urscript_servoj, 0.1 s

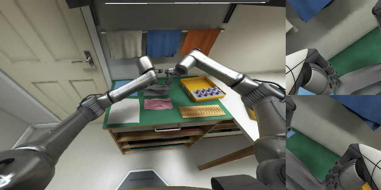R joints 56 58 -43 97 -128 73 -131, 691 -228 119, 4 6 -100, 100 -4 4, 0, tips 17 39 132, 24 49 134, 8 50 135, -11 52 132. L joints 61 12 -50 93 22 -99 69, 691 -65 121, 2 -3 -100, -100 -3 -2, 0, tips 18 -48 132, 25 -61 137, 6 -56 134, -12 -51 132. Torso joints 662. Base. Head -4 45. Camera 137 -7 563, 70 -4 -72, -6 -100 0
servoj([0.9778, 1.0069, -0.7509, 1.6977, -2.2372, 1.2734, -2.2792]) # right
rq_move(255) # right
set_thumb([0.017, 0.039, 0.132]) # right
set_index([0.024, 0.049, 0.134]) # right
set_middle([0.008, 0.050, 0.135]) # right
set_ring([-0.011, 0.052, 0.132]) # right
servoj([1.0593, 0.2066, -0.8751, 1.6175, 0.3790, -1.7226, 1.2086]) # left
rq_move(255) # left
set_thumb([0.018, -0.048, 0.132]) # left
set_index([0.025, -0.061, 0.137]) # left
set_middle([0.006, -0.056, 0.134]) # left
set_ring([-0.012, -0.051, 0.132]) # left
set_torso([0.662])
set_base([0.000, 0.000, 0.0000])
set_head([-0.0640, 0.7923])

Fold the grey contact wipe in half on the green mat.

servoj([0.9839, 0.9818, -0.7594, 1.6402, -2.2462, 1.2455, -2.3066]) # right
set_thumb([0.019, 0.065, 0.121]) # right
set_index([0.019, 0.034, 0.126]) # right
set_middle([0.006, 0.042, 0.130]) # right
servoj([1.0739, 0.2116, -0.8882, 1.5629, 0.3899, -1.6685, 1.2044]) # left
set_thumb([0.021, -0.074, 0.119]) # left
set_index([0.021, -0.036, 0.126]) # left
set_middle([0.006, -0.049, 0.131]) # left
set_base([0.000, 0.000, 0.0002])
